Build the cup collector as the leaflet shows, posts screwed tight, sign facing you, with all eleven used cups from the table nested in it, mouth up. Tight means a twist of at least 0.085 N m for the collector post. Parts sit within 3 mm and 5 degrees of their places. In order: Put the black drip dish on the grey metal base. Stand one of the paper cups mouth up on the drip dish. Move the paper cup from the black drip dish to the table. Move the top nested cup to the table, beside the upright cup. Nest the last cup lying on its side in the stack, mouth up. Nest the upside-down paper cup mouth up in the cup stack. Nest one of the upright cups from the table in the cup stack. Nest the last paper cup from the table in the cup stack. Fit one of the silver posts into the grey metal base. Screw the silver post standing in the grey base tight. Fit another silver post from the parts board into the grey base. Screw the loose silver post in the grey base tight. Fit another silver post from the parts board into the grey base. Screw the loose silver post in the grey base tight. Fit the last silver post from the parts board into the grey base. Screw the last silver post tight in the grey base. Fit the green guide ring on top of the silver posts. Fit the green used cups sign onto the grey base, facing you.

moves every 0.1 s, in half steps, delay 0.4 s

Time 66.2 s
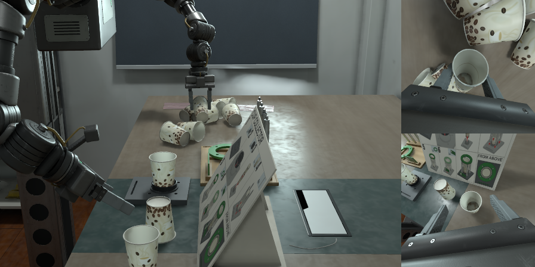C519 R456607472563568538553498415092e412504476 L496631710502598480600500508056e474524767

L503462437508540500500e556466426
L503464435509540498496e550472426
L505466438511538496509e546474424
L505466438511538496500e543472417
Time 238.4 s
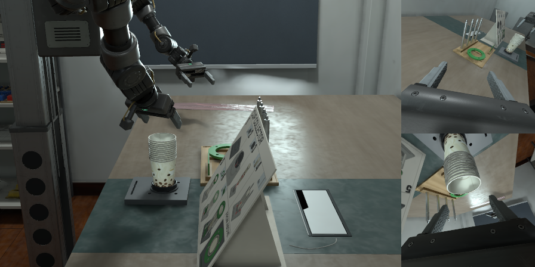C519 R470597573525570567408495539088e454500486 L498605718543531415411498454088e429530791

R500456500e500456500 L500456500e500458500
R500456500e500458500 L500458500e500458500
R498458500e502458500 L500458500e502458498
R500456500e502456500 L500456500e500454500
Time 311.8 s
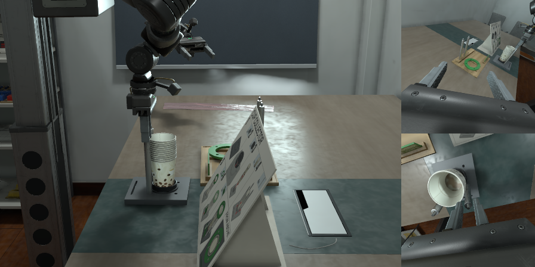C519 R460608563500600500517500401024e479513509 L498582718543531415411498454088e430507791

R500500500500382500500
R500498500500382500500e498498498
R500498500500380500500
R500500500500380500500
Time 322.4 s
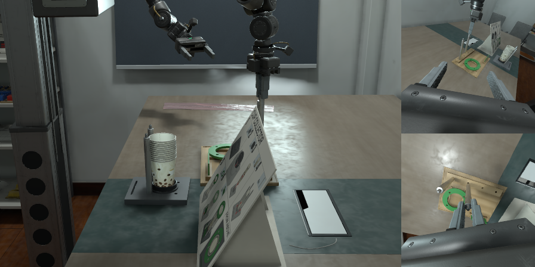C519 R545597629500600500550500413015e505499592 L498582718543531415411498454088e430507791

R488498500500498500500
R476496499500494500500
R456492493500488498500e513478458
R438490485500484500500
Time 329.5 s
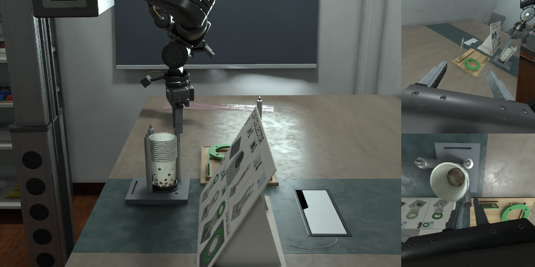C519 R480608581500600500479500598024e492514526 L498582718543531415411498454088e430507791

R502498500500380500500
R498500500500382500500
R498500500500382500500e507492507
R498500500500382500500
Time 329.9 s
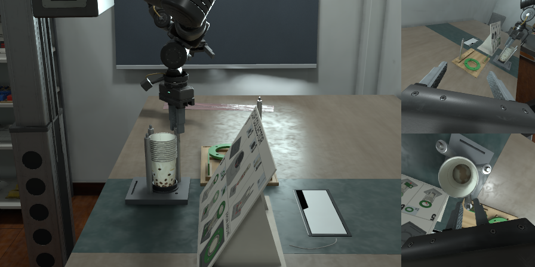C519 R480608580500600500435500576024e492513526 L498582718543531415411498454088e430507791

R500500500500380500500
R500500500500380500500e507490507
R500500500500382498500
R500500500500382498500
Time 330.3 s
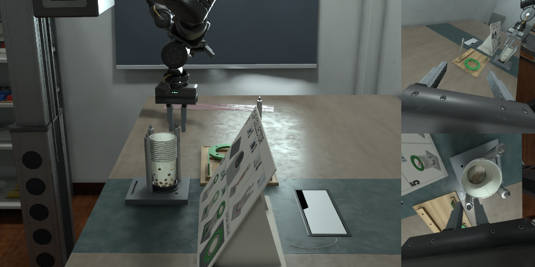C519 R480608580500600500400500492024e493511527 L498582718543531415411498454088e430507791

R498500500500380500500e507490507
R500498500500380500500
R500498500500382500500
R500500500500380500500
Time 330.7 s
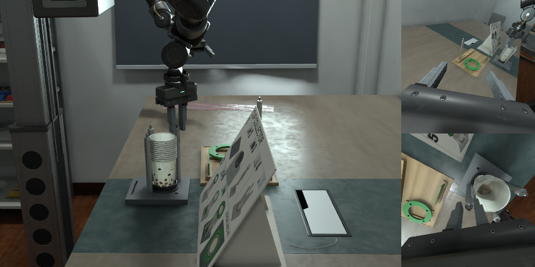C519 R480608580500600500431500428024e494510528 L498582718543531415411498454088e430507791

R498500500500380500500e507490507
R498500500500380500500
R500500500500382500500
R500500500500382500500
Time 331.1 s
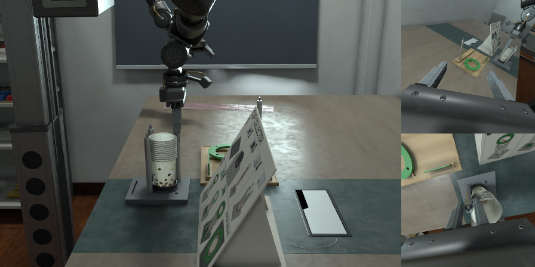C519 R480608580500600500507500400024e495508529 L498582718543531415411498454088e430507791

R500500500500382500500
R498498500500382500500e495506493
R500498498500382500500
R498500498500380500500
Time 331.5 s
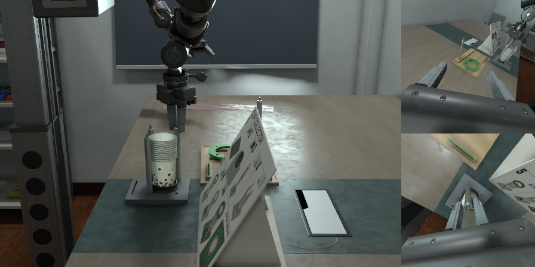C519 R479608581500600500579500439024e496507531 L498582718543531415411498454088e430507791

R500502500500380500500
R500500502500380500500e507490507
R500500500500382500500
R498498500500388500500
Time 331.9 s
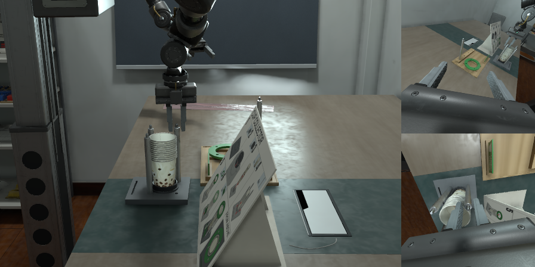C519 R479608580500600500596500527024e496507530 L498582718543531415411498454088e430507791

R498500500500426500500
hold
R500500498
R500500500500500500476
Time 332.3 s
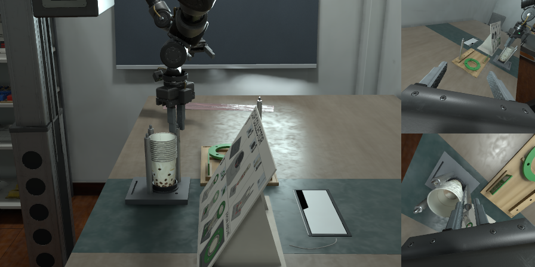C519 R479608581500600500545500590024e497505531 L498582718543531415411498454088e430507791

hold
R500500500
hold
hold
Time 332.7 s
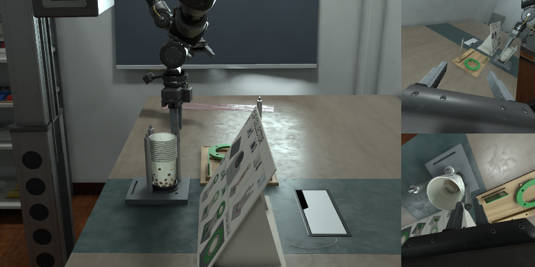C519 R479608580500600500523500597024e497505531 L498582718543531415411498454088e430507791

hold
R500500500500548500500
R500500500500594500500e498504498
R500500500500616500500
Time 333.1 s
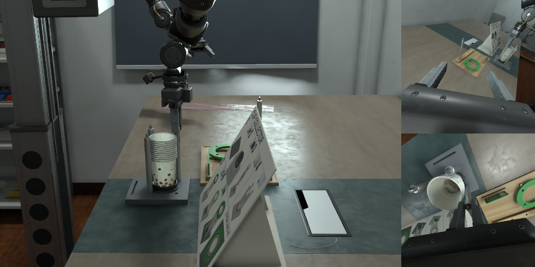C519 R479608580500600500523500597015e497505531 L498582718543531415411498454088e430507791

R500500500500618500500
R500500500500618500500
R500500500502618500500e495504495
R500500500500620500500
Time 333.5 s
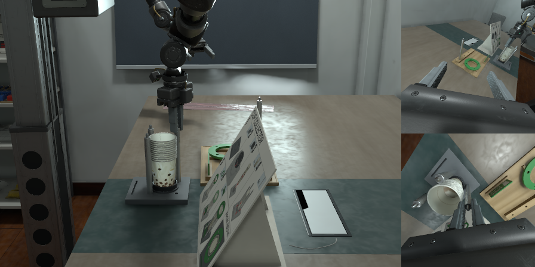C519 R479608580500600500560500580015e497506531 L498582718543531415411498454088e430507791

R500500500500618500500
R500500500500618500500
R498500500500620500500
R498500500500620500500e495508495
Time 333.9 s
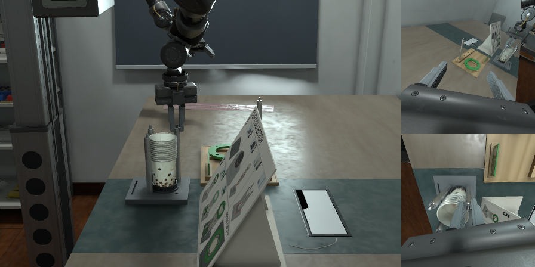C519 R479608580500600500600500509015e496507530 L498582718543531415411498454088e430507791

R498500500500618500500
R498500500500618500500
R498500500500620500500e497504495
R498500500500620500500
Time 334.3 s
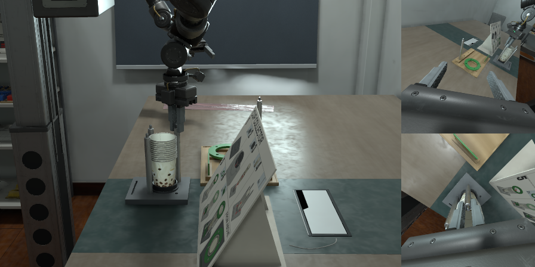C519 R479608580500600500566500425015e494510528 L498582718543531415411498454088e430507791

R498500500500620500500
R498500500500620500500
R498500502500618500500
R498500502500618500500e498504500
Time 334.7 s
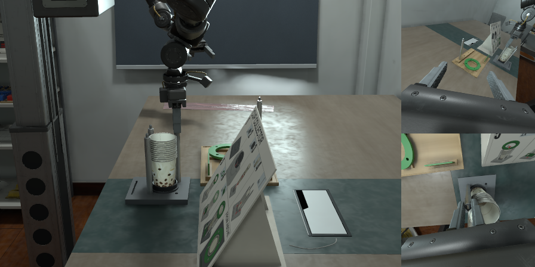C519 R479608580500600500489500401015e493511528 L498582718543531415411498454088e430507791

R498500502500618500500
R500500502500618500500
R500500502500620500500
R500500502502620500500e495506495
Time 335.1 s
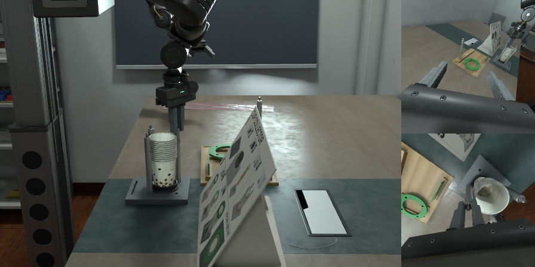C519 R479608580500600500419500441015e492513527 L498582718543531415411498454088e430507791

R500500502502618500500
R500500502502618500500
R500500502500618500500
R500500502500618500500e496506497
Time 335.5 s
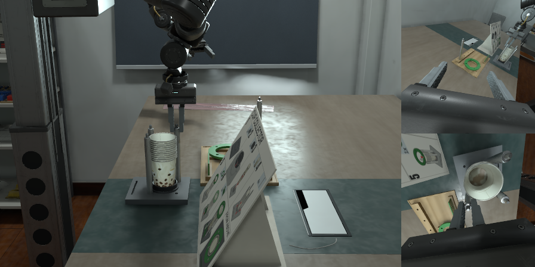C519 R479608580500600500402500521015e491514526 L498582718543531415411498454088e430507791

R500500500500612500515
R500500500500574500509
hold
hold
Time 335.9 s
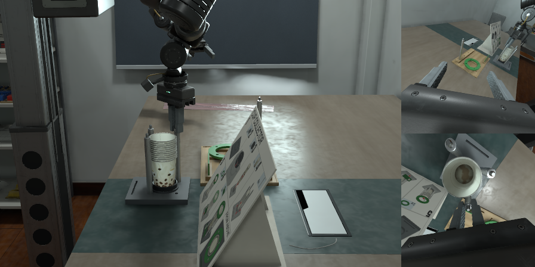C519 R479608580500600500449500586015e490516525 L498582718543531415411498454088e430507791

R500500500500492500500
R500500500500454500500
R500500500500410500500e505492503
R500500500500386500500
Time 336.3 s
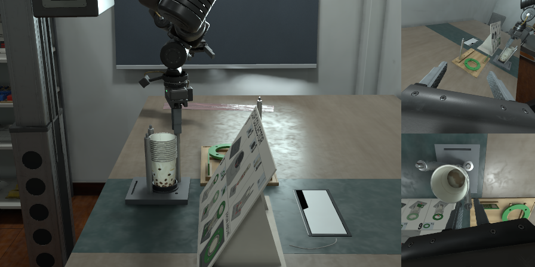C519 R479608580500600500480500598024e490517525 L498582718543531415411498454088e430507791

R500498500500380500500
R500498500500382500500e506490501
R500500500500382500500
R500500500500380500500
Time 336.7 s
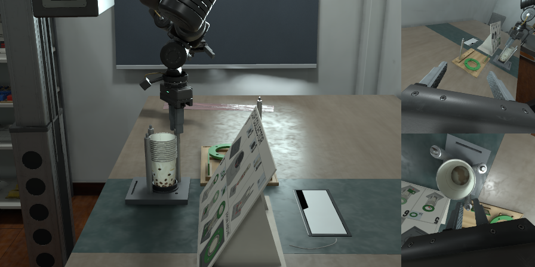C519 R479609580500600500443500582024e490516525 L498582718543531415411498454088e430507791

R500500500500380500500e507490506
R500498500500380500500
R500498500500380500500
R498500500500382500500
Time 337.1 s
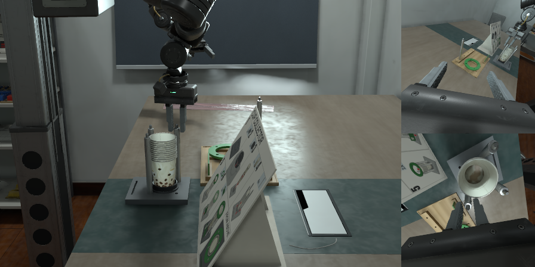C519 R479608581500600500401500513024e491514526 L498582718543531415411498454088e430507791

R498500500500382500500e505492503
R500500500500380500500
R500500500500380500500
R500500500500380500500e505490503
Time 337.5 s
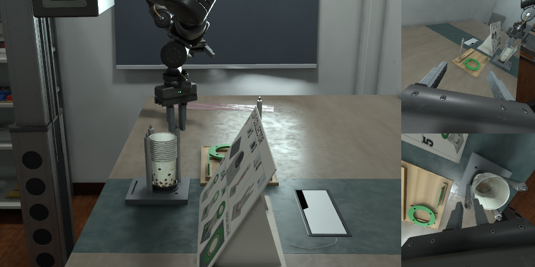C519 R479608581500600500424500435024e492513527 L498582718543531415411498454088e430507791

R500500500500382500500
R500498500500382500500
R500500498500382500500
R500500498500382500500e505490503
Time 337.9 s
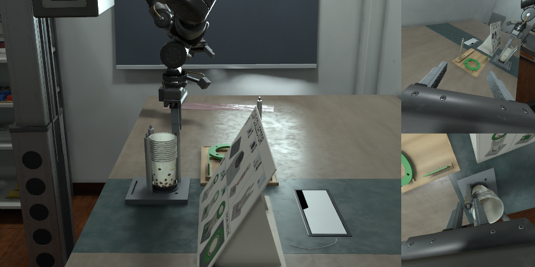C519 R479608580500600500508500400024e494511528 L498582718543531415411498454088e430507791

R500500500500380500500
R500498500500382500500
R500498500500382500500e505490505
R500500500500380500500
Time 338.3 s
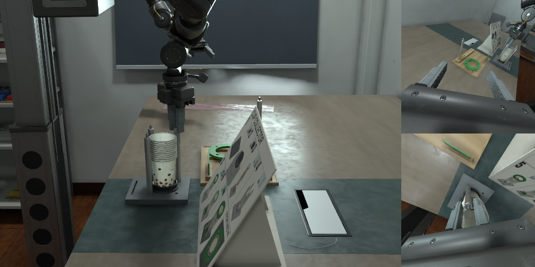C519 R479608580500600500572500431024e494510528 L498582718543531415411498454088e430507791

R500500500500380500500
R500500500500382500500e505490505
R500500500500382500500
R498500500500380502500
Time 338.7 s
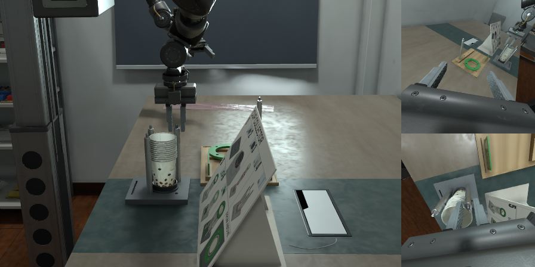C519 R479608580501600500598500517024e496507530 L498582718543531415411498454088e430507791

R500500500500388500500
R500500500500426500500
R500500498500470500500
hold
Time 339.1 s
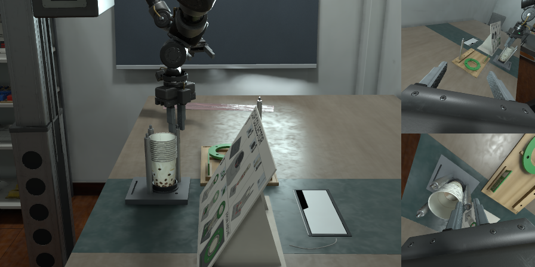C519 R479608580500600500562500578024e496506531 L498582718543531415411498454088e430507791

R500500500500500500476
hold
hold
hold
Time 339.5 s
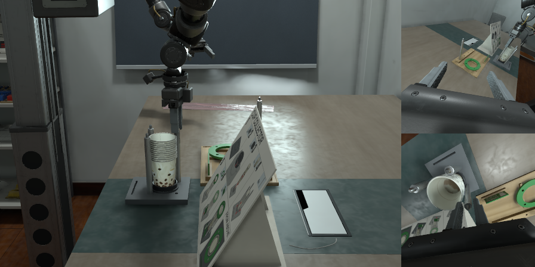C519 R479608580500600500523500597024e497506531 L498582718543531415411498454088e430507791

hold
hold
R500500500500548500500e502498502
R500500500500594500500
R500500500500616500500
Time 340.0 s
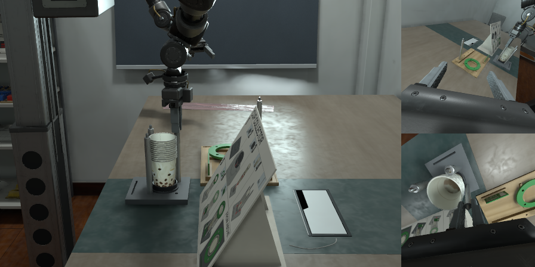C519 R479608580500600500523500597015e497506531 L498582718543531415411498454088e430507791

R500500500500618500500
R500500500500620500500
R500500500500620500500e497504495
R500500500500618500500
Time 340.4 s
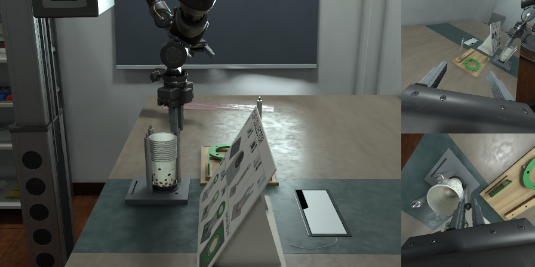C519 R479608580500600500560500580015e497506531 L498582718543531415411498454088e430507791

R500500500500618500500
R500500500500618500500
R500500500500618500500e495508493
R498500500500618500500
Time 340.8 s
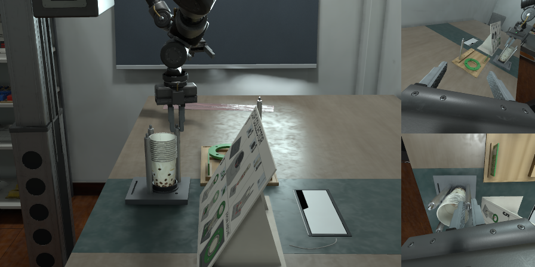C519 R479608580500600500600500509015e496508530 L498582718543531415411498454088e430507791

R498500500500620500500e497504495
R500500500500620500500
R500500500500620500500
R500500500500618500500
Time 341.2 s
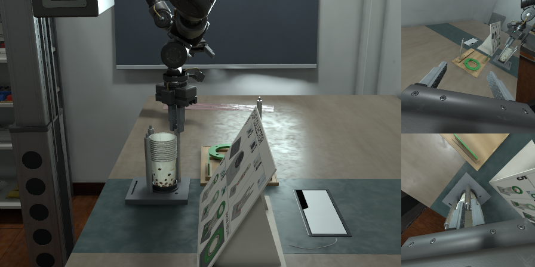C519 R479608580500600500574500433015e495509529 L498582718543531415411498454088e430507791

R498500500500618500500e495506495
R500500500500618500500
R500500500500620500500
R500500500500620500500
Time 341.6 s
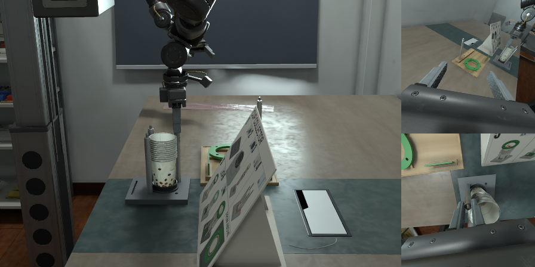C519 R479608580500600500499500400015e494511528 L498582718543531415411498454088e430507791

R500500500500618500500e498504500
R500500500500620500500
R500500502500620500500
R500500500500618500500
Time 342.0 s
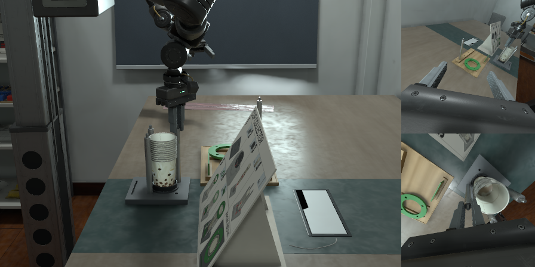C519 R479608580500600500419500441015e492513526 L498582718543531415411498454088e430507791

R500500500500618500500
R500500500500618500500e496504497
R500500500500620500500
R500500500500620500500
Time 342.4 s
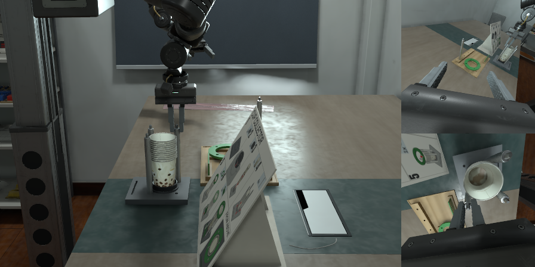C519 R479608580500600500402500521015e491515526 L498582718543531415411498454088e430507791

R500500500500612500514
R500500500500574500509e500502500
hold
hold
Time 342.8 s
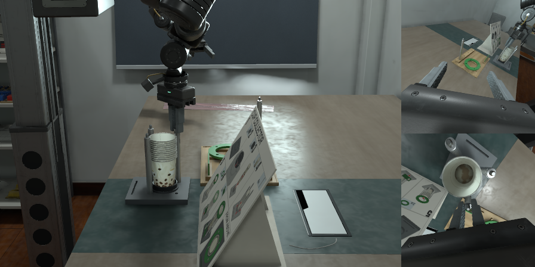C519 R479608580500600500449500586015e490516525 L498582718543531415411498454088e430507791

R500500502500492500500
R500500500500454500500
R500498500500412500500
R500498500500386500500
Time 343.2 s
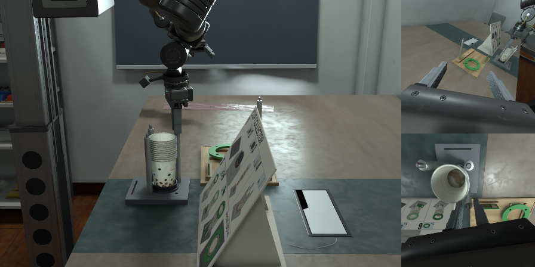C519 R479608580500600500480500598024e490516525 L498582718543531415411498454088e430507791

R500498500500380500500e505490503
R500500500500382500500
R500500500500382500500
R498500500500382500500e505492503
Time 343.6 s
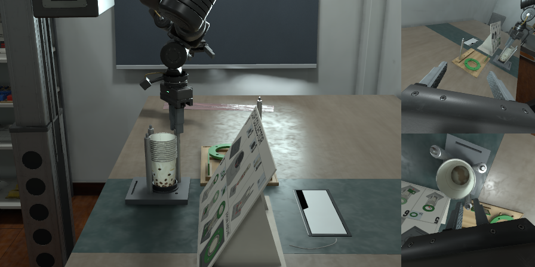C519 R479608580500600500434500575024e490516525 L498582718543531415411498454088e430507791

R498498500500382500500
R500500500500380500500
R500500500500380500500e505490503
R500500498500380500500
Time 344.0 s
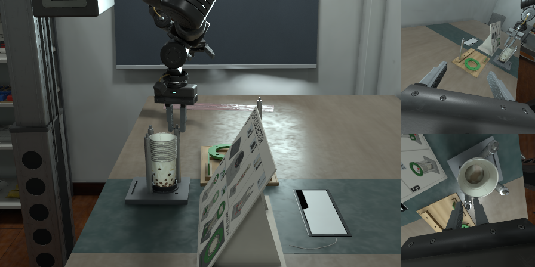C519 R479608580500600500400500503024e491514526 L498582718543531415411498454088e430507791

R500498500500382500500
R500500500500382500500e507490506
R500498500500382500500
R500498500500380500500
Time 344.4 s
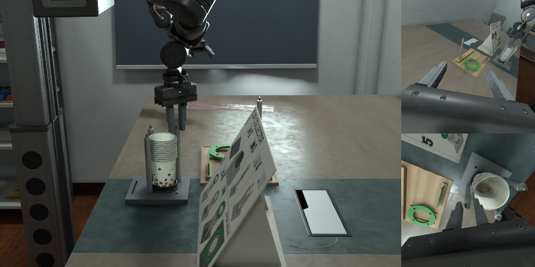C519 R479608580500600500431500427024e492512527 L498582718543531415411498454088e430507791

R498500500500380500500
R498500500500380500500e505492503
R500500498500382500500
R500498500500382500500
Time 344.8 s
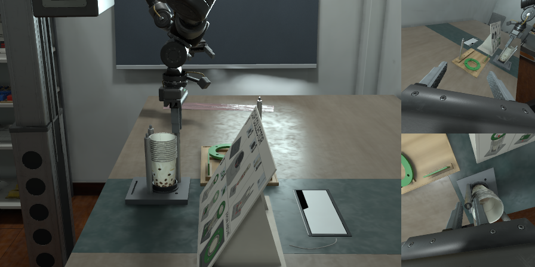C519 R479608580500600500507500400024e494511528 L498582718543531415411498454088e430507791

R500500500500380500500e505490505
R500500500500382500500
R500500500500380500500
R500498500500380500500
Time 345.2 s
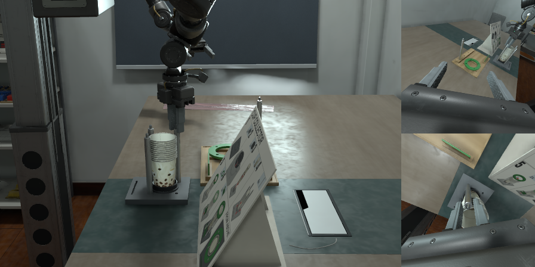C519 R479608580500600500579500439024e495509529 L498582718543531415411498454088e430507791

R500498500500380500500e507488506
R500500500500382500500
R500500500500382500500
R500500500500382500500
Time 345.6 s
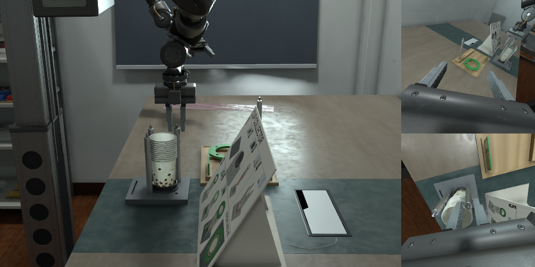C519 R479608580500600500598500518024e495508530 L498582718543531415411498454088e430507791

R500498498500388500500e505488505
R500498498500426500500
R500500500500470500500
hold
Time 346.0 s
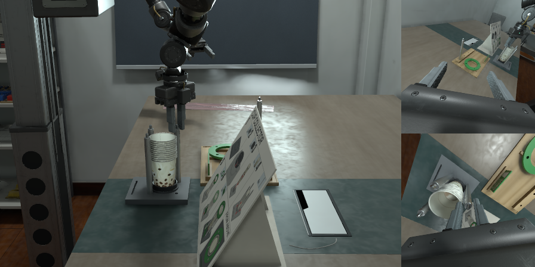C519 R479608581501600500562500578024e496506530 L498582718543531415411498454088e430507791

R500500500500500500476
hold
hold
hold
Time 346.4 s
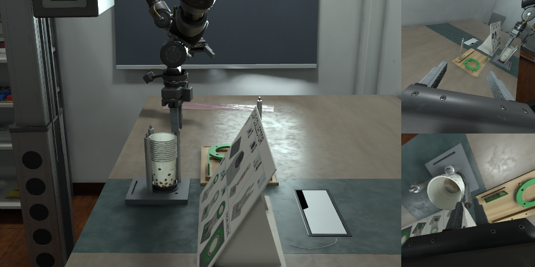C519 R479608580500600500523500597024e497505531 L498582718543531415411498454088e430507791

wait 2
R500500500500542500500
R500502500500586500500
R500502500500610500500
R500504500500610500500
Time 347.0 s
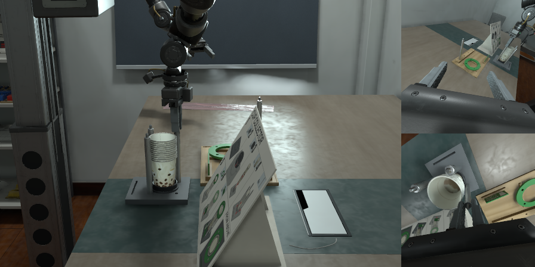C519 R479608580500600500524500597015e497505531 L498582718543531415411498454088e430507791

R500504500500612500500e497508495
R500506500502612500500
R500506500502612500500
R500506500500610500500e495512495
